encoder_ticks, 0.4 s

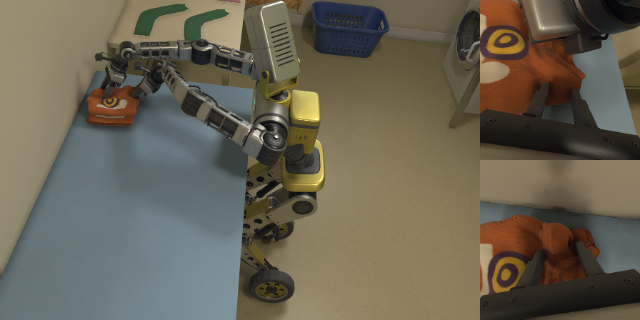R joints 93 15 -94 32 -80 61 -7, 717 -170 51, 45 23 -86, 39 -92 -4, 54. L joints 102 -21 -113 48 79 -54 70, 592 -187 61, 64 -18 -74, -20 -98 7, 38. Torso joints 241. Base. Camera 179 1479 1368, -2 -72 -70, -99 -7 10
3102,2223,983,2415,1136,2738,1970,54,3211,1809,768,2592,2948,1432,2842,38,241,0,0,2048

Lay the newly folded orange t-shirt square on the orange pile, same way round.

3100,2223,982,2414,1135,2737,1970,54,3264,1857,814,2656,2989,1384,2831,33,242,0,0,2048
